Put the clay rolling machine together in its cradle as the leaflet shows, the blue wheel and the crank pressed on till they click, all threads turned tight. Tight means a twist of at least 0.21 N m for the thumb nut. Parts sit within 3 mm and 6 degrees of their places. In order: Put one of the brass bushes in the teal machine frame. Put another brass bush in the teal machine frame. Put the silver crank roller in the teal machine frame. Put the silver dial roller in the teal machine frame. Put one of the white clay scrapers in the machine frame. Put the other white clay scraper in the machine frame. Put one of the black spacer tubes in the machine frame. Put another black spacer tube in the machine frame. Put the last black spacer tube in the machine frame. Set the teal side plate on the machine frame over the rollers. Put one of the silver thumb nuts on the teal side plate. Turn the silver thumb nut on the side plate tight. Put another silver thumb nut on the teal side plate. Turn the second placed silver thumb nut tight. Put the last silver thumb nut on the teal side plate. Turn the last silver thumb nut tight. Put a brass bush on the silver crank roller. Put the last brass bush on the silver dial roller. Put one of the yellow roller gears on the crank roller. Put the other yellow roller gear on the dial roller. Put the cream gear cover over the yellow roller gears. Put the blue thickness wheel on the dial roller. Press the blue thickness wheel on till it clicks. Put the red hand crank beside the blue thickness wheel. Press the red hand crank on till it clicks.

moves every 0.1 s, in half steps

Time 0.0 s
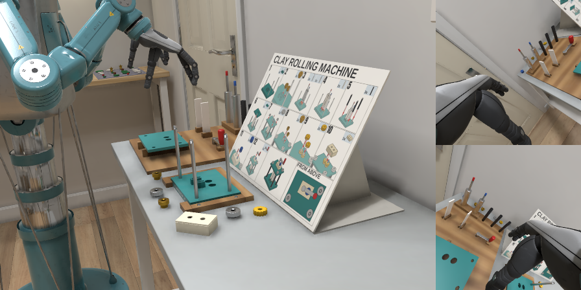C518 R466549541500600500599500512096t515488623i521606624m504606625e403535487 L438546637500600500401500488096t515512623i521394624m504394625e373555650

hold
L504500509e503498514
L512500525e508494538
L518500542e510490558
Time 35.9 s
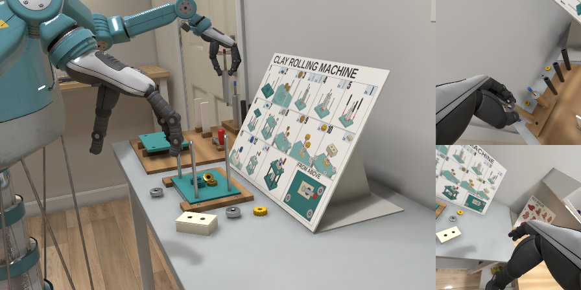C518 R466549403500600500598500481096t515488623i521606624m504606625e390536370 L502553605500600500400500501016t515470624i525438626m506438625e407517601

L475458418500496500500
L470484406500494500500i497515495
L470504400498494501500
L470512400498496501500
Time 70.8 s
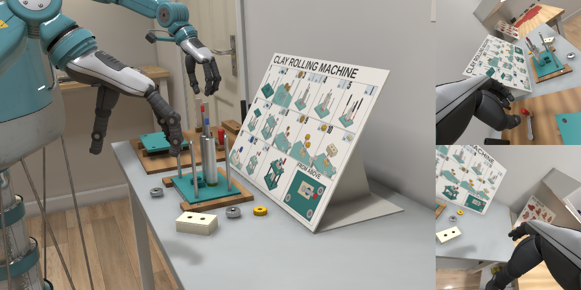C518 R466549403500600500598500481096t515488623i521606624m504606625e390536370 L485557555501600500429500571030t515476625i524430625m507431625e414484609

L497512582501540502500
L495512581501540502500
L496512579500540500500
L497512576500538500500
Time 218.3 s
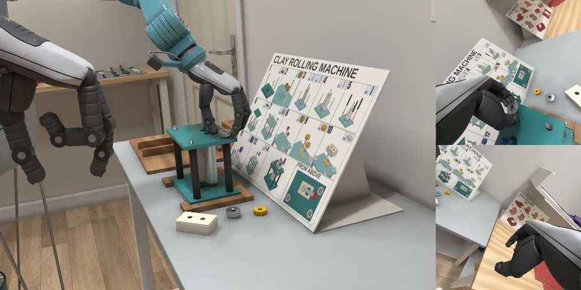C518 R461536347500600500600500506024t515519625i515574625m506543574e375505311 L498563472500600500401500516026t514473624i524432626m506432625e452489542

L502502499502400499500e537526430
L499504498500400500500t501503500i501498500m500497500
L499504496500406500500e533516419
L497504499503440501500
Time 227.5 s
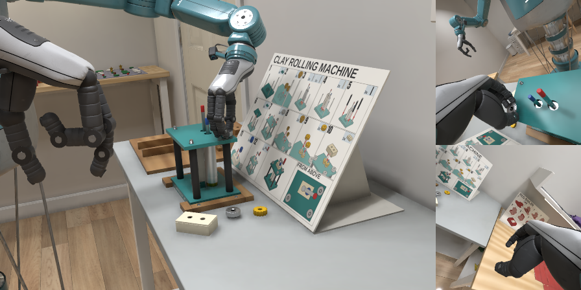C518 R461536347500600500600500506024t515519625i515574625m506543574e375505311 L498563473498600495543505590019t515470624i524437626m506436625e457495532

L500500500500516500500t503476490i497516494m500513494e510496481
L502500499500522500500t503477492i497515495m500512495
L503500501500522500500t502479493i497514496m500511496
L501500502500522500500t501476491i497515495m500512495
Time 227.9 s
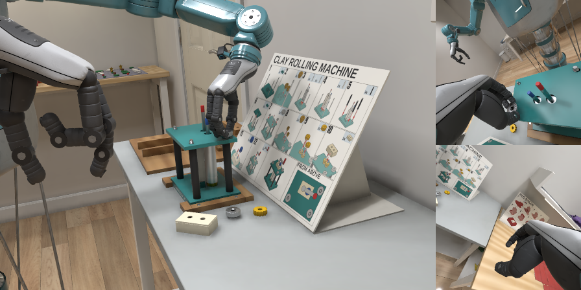C518 R461536347500600500600500506024t515519625i515574625m506543574e375505311 L498563472497600495557506582019t517470624i524436626m506437625e459495527

L501500502500522500500t501473489i497518493m500513494
L501500502500522500500t500470487i497520492m500515493
L501500502500522500500
L499500503502518499500m499514493
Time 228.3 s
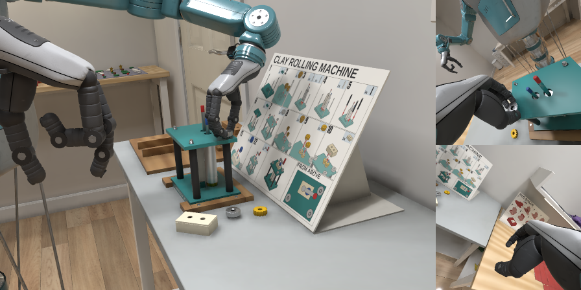C518 R461536347500600500600500506024t515519625i515574625m506543574e375505311 L499564472496600495569506572018t520470624i525436626m506437625e461496521

L499500503502512499500t497470487
L499500503500508500500
L501500502500508500500
L501500502500510500500t495471488
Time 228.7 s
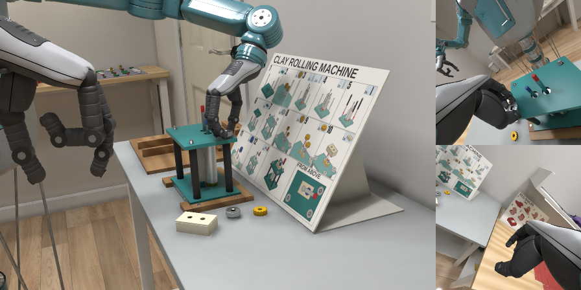C518 R461536347500600500600500506024t515519625i515574625m506543574e375505311 L499564472496600496573506568017t520469623i525436626m505438624e461496518

L501500502500508500500
L499500503500508500500
L499500503502510499500
L501500502502510499500t494471487m501513494
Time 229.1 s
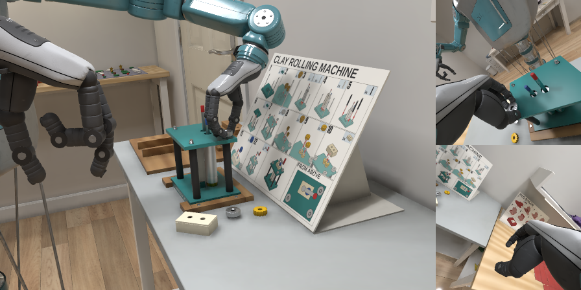C518 R461536347500600500600500506024t515519625i515574625m506543574e375505311 L499564472496600496577505564017t520469623i525436626m505438624e462497516

L501500502500508500500
L501500502500508500500t493471487
L499500503500510500500
L500500500500498500500
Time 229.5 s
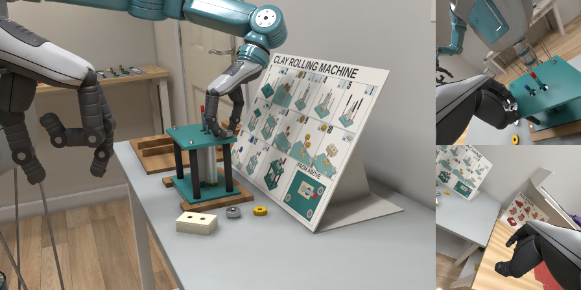C518 R461536347500600500600500506024t515519625i515574625m506543574e375505311 L499564472496600496580506560017t520469623i525436626m506438625e462497514

Lt492471487m500513494
hold
hold
Lt492471487
L500500500500500500500t496478492i497515495m500510496
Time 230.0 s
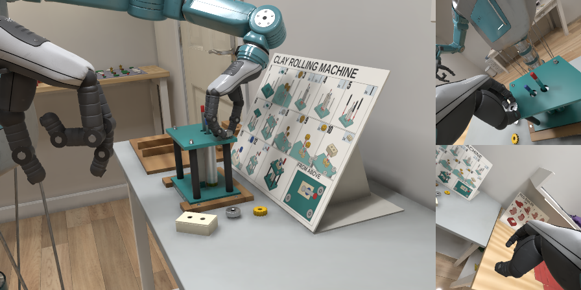C518 R461536347500600500600500506024t515519625i515574625m506543574e375505311 L499564472496600496578506563018t519470623i525436626m506438625e462497515

L500500500500490500500t497492498i499505499m500503499
L500500500500478500500t500501500i500499500m500499500
L500500500500472500500t500501500i500499500m500499500
L501500502500474500500t500501500i500498500m500498500
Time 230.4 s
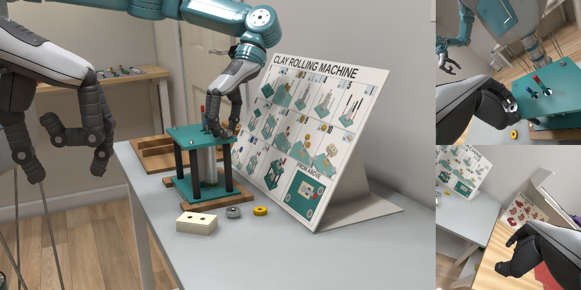C518 R461536347500600500600500506024t515519625i515574625m506543574e375505311 L499563472496600496570506571021t519471624i525434626m505436625e461497521

L500500500500484500500t500502500i500498500m500498500
Lt499505500i500494500m500495500
L500500500t498506500i499494499m500494500
Lt497504500i499497499m501496500
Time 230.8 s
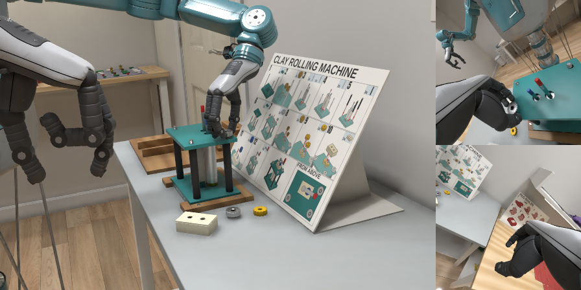C518 R461536347500600500600500506024t515519625i515574625m506543574e375505311 L499564472497600495562506578029t519475624i525430626m506432625e460497523

hold
Lt498500500
hold
hold
L498498501505494496500
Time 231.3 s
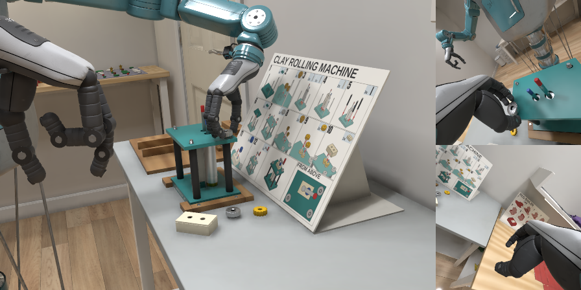C518 R461536347500600500600500506024t515519625i515574625m506543574e375505311 L499564472497600496562505578034t516477624i524428625m506429625e460497523

L498496501510486494500
L498496501507472495500
L498498501502464499500e485488540
L499502503494474502500
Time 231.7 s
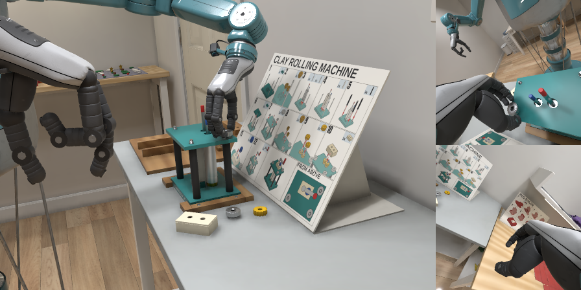C518 R461536347500600500600500506024t515519625i515574625m506543574e375505311 L498563473500600500545500589034t516477624i524428625m506429625e458494530

L501502502489490504500
hold
hold
L500500500
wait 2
L501502502t499496500i500505500m500505500
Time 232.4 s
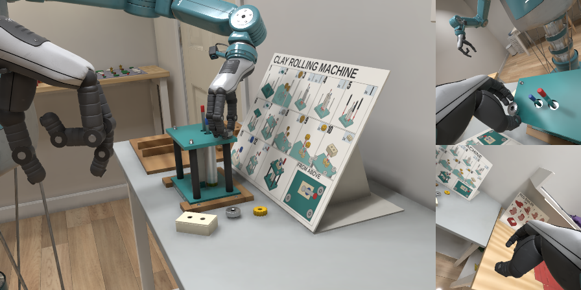C518 R461536347500600500600500506024t515519625i515574625m506543574e375505311 L498563473498600495543505590034t516477624i524428625m506429625e457495532

L499502503501498502500
Li500505500m500505500
Lt500497501i500505500m500500499
Li499500500m500499500
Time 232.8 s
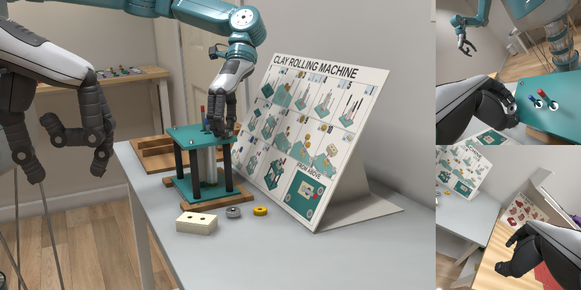C518 R461536347500600500600500506024t515519625i515574625m506543574e375505311 L498563473497600495542505590025t515474624i524433625m506433626e457496532

Lt500496500i500499500
Lt500495500
Lt500495500
Lt501494498i499505499m500504499
Lt502481493i498511497m499511496
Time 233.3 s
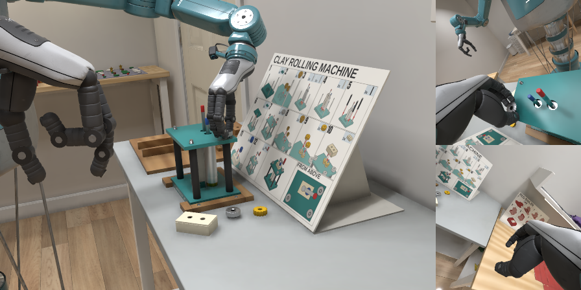C518 R461536347500600500600500506024t515519625i515574625m506543574e375505311 L498563473497600495542505590023t515470625i524432626m506432626e457496532

L500500500500502500500t503470487i498517494m499516493
L500498500500510500500t504468486i498518494m499517493
L502498499498518501500t502475490i498514496m500514495
L501498497498522501500t501479492i498511497m500512495
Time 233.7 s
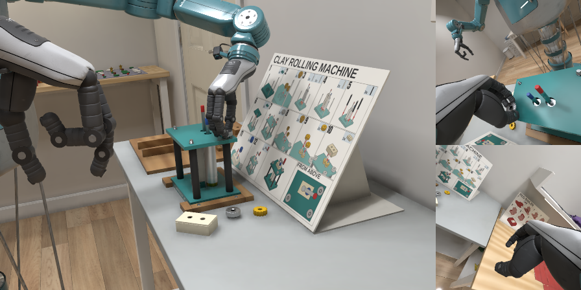C518 R461536347500600500600500506024t515519625i515574625m506543574e375505311 L498563473496600495550506586018t517468624i524435625m506434625e458496530

L501498497500522500500
L501498497500522500500t500475490i498513496m500513495
L500498500500522500500t500472488i497515495m500514494
L500498500500522500500t501469486i497517494m500515494
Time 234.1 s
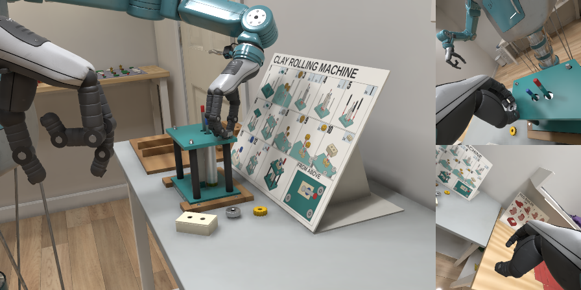C518 R461536347500600500600500506024t515519625i515574625m506543574e375505311 L499563473496600496564506577018t518468624i524434625m506435625e460497524

L500498500500522500500t500469486
L500498500500522500500
L500498500500522500500t498469486
L498498501502518499500
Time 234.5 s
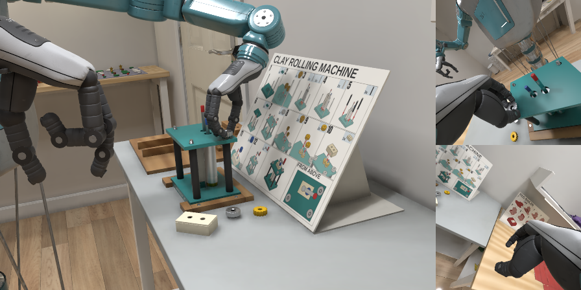C518 R461536347500600500600500506024t515519625i515574625m506543574e375505311 L499563472495600496575506566017t520468624i524434625m505436625e462498517

L498498501502512499500
L498498501500508500500t495469486
L499498503500508500500
L499498503500510500500
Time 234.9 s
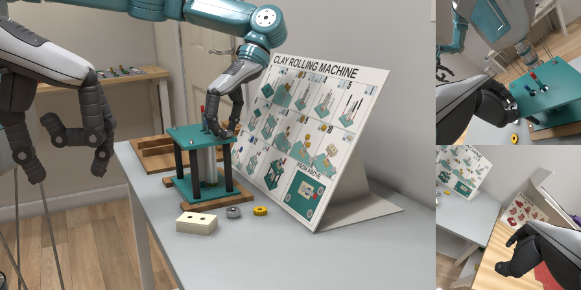C518 R461536347500600500600500506024t515519625i515574625m506543574e375505311 L499563472495600497579506562017t521467624i524434625m505436625e462498515

L499498503500510500500t493470486
L500500500500500500500
hold
Lt491470486
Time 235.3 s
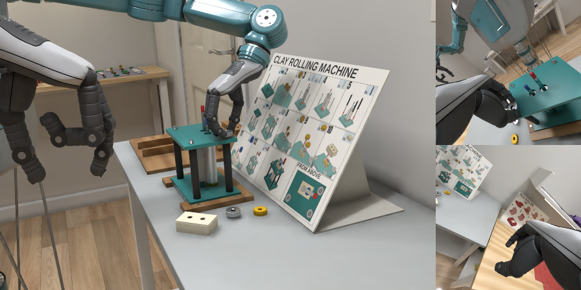C518 R461536347500600500600500506024t515519625i515574625m506543574e375505311 L499563472495600496579506561017t520467624i524434625m505436625e462498514

hold
hold
L498500501500500500500t493471487i498517494m501512494
L498500501500488500500t494486495i499508498m501506498
L499500503500478500500t500501500i499500500m499500500
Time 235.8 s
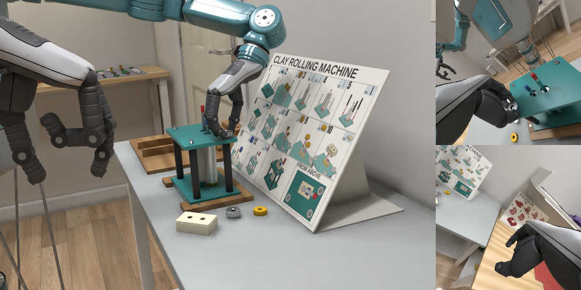C518 R461536347500600500600500506024t515519625i515574625m506543574e375505311 L499563472495600496574506567018t520468624i524433625m505436625e462498516

L499498503500472500500i500499500m499499500
L499498503500472500500t501501500i500498500m500499500
L498500501500482500500t500501500i500498500m501498500
Lt500502500i500497500m500497500
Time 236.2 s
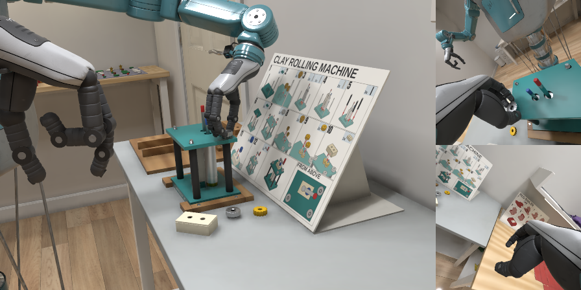C518 R461536347500600500600500506024t515519625i515574625m506543574e375505311 L499563473496600496563506578024t520471624i524431625m505433625e460498523

L500500500t498508500i500495500m501494500
Lt496507500i500498500
Lm501498500
Li500501500
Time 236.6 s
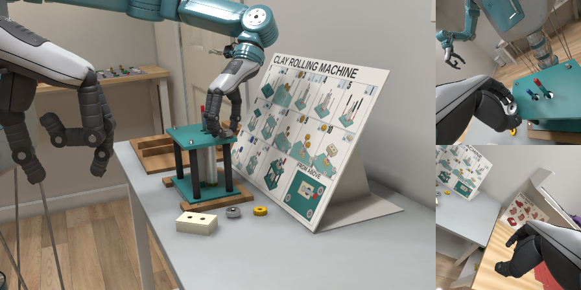C518 R461536347500600500600500506024t515519625i515574625m506543574e375505311 L499563473496600496563506578034t516478624i524428625m506428625e460498523

Lt498500500i500501500
Lt499500500
hold
hold
Lt500503500i500497500m500497500
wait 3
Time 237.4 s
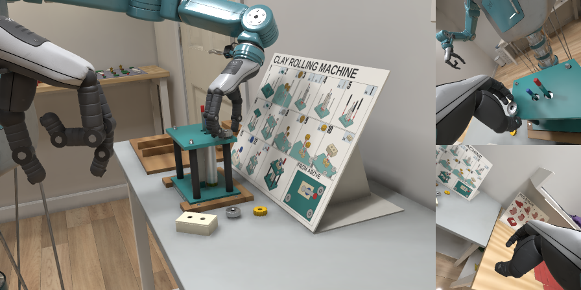C518 R461536347500600500600500506024t515519625i515574625m506543574e375505311 L499563473496600496563506578039t515480624i524426626m506425625e460498523

L500490500
L499470498
L500460494500496500500
L499462485500490500500
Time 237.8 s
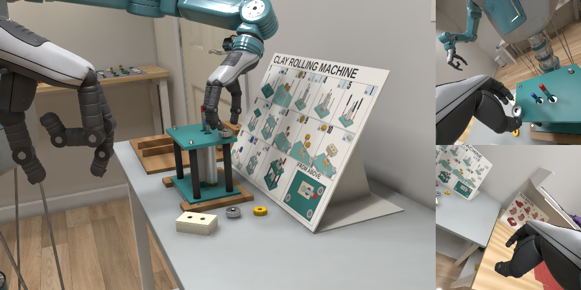C518 R461536347500600500600500506024t515519625i515574625m506543574e375505311 L499558472496600496562506578040t515480624i524426626m506425625e460496525

L498474484500480500500e497482520
L500488489500470500500e492486529
L500496496501464502500
L499500496501464502500
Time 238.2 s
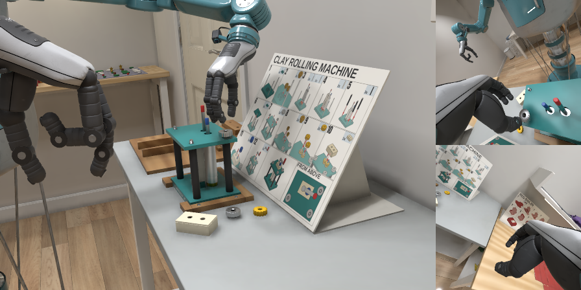C518 R461536347500600500600500506024t515519625i515574625m506543574e375504311 L498555470497600496548505587040t515480624i524426626m506425625e458493531

L499500496500464500500
L499500496500464500500
L498500494500464500500
L500500494501464502500
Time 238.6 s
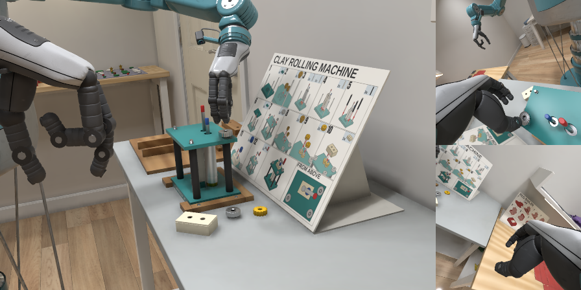C518 R461536347500600500600500506024t515519625i515574625m506543574e375505311 L498555468498600495519505598040t515480624i524426626m506425625e454492538

L500500496501464502500e488486524
L500502494500464500500
L500500494500464500500
L500500494500464500500
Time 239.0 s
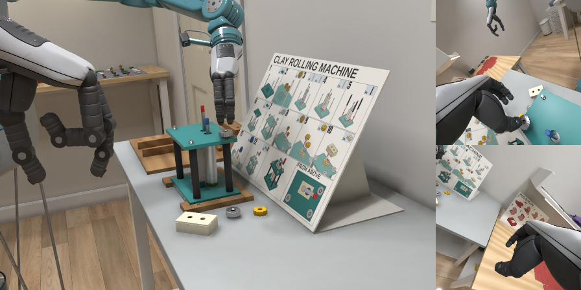C518 R461536347500600500600500506024t515519625i515574625m506543574e375505311 L498555467498600495492504600040t515480624i524426626m506425625e452489542

L500502494500464500500
L497504493501464502500
L499502492501464502500e501476502
L499502492501464502500
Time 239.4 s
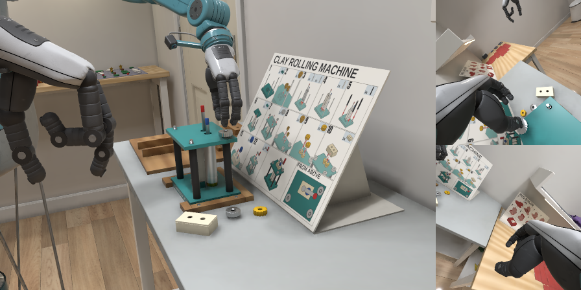C518 R461536347500600500600500506024t515519625i515574625m506543574e375505311 L498555466499600496469504595040t515480624i524426626m506425625e451486545

L498502490500464500500
L498504490500464500500
L498504490501464502500
L499502492501464502500
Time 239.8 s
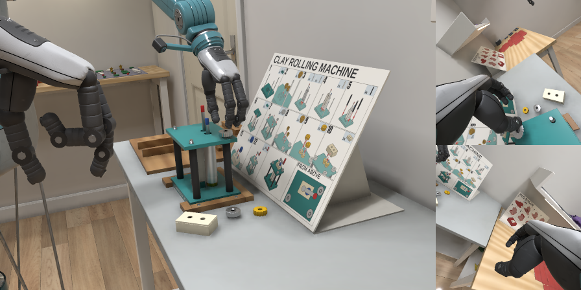C518 R461536347500600500600500506024t515519625i515574625m506543574e375505311 L498556464499600496442503581040t515480624i524426626m506425625e451482544

L499502492501464502500
L499502492500464500500
L499504492502462499500
L501504491503462501500e509510486
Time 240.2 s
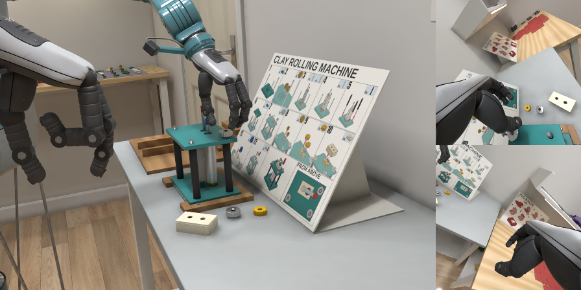C518 R461536347500600500600500506024t515519625i515574625m506543574e375505311 L497557462500600497422502563040t515480624i524426626m506425625e452486543

L501504491501464502500e511510483
L499502492500464500500e512510480
L499504492500464500500
L501504491500464500500
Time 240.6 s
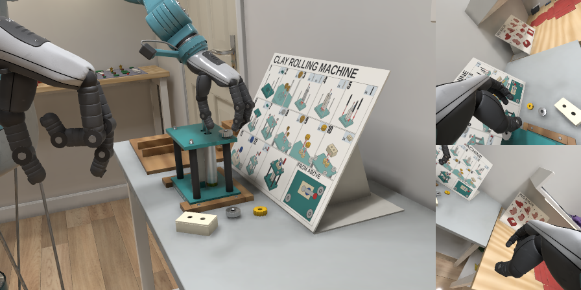C518 R461536347500600500600500506024t515519625i515574625m506543574e375505311 L497557460500600497408502540040t515480624i524426626m506425625e454488539

L499504492500464500500
L499504492503464501500
L499504492503464501500
L499504492500464500500
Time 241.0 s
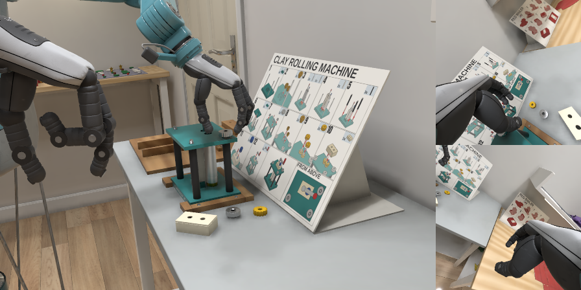C518 R461536347500600500600500506024t515519625i515574625m506543574e375505311 L497558458501600498401501513040t515480624i524426626m506425625e457491532

L498506494500464500500
L500506494503464501500e514506465
L500506494503464501500
L499506492501464502500
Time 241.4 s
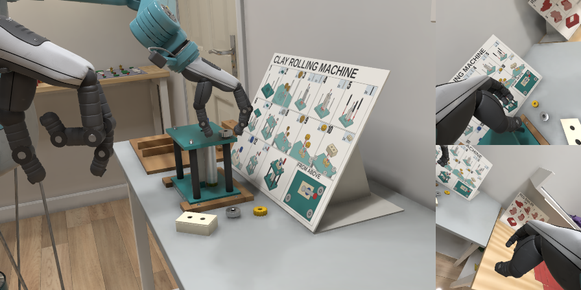C518 R461536347500600500600500506024t515519625i515574625m506543574e375505311 L497559457501600499401501486040t515480624i524426626m506425625e460493525

L499506492501464502500
L500506494502466499500
L500506494502466499500
L498506494501464502500e506508461
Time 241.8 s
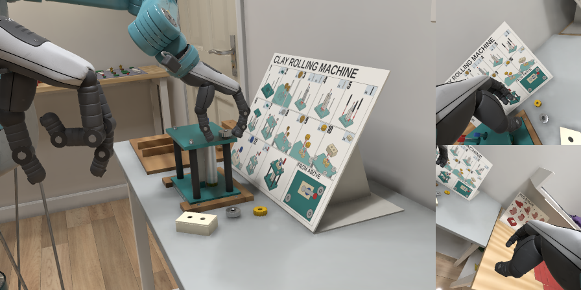C518 R461536347500600500600500506024t515519625i515574625m506543574e375505311 L497561456501600499408500460040t515480624i524426626m506425625e462496517

L498508494501464502500
L500510494502464499500
L500510494502474499500
L500506496500488500500
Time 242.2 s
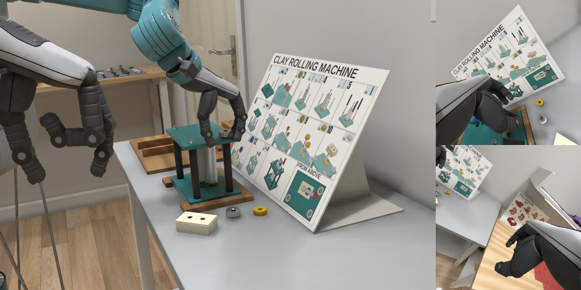C518 R461536347500600500600500506024t515519625i515574625m506543574e375505311 L497562454500600500420500440040t515480624i524426626m506425625e463499509

hold
hold
hold
L500542494
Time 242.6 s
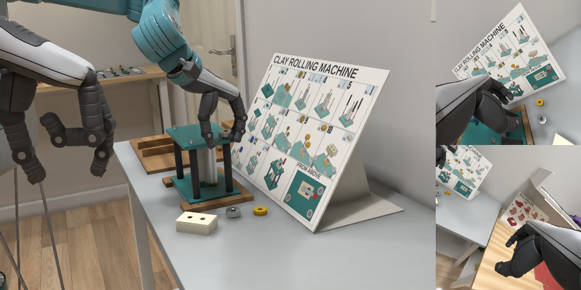C518 R461536347500600500600500506024t515519625i515574625m506543574e375505311 L497563454500600500422500438040t515480624i524426626m506425625e463499508

L499584487
L498596490e489544472
L499584496e490536478
L500564500
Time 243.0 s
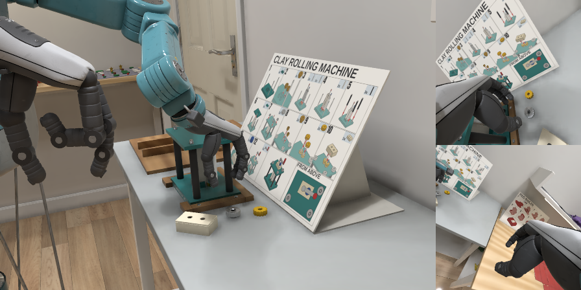C518 R461536347500600500600500506024t515519625i515574625m506543574e375505311 L496583452500600500422500438040t515480624i524426626m506425625e460508503

L501546502500500500500
L500524500
hold
hold
hold
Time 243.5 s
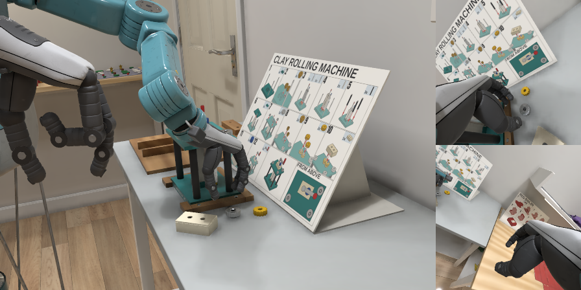C518 R461536347500600500600500506024t515519625i515574625m506543574e375505311 L497587452500600500422500438040t515480624i524426626m506425625e459511502

hold
hold
L504514494
L509528490
L508534488
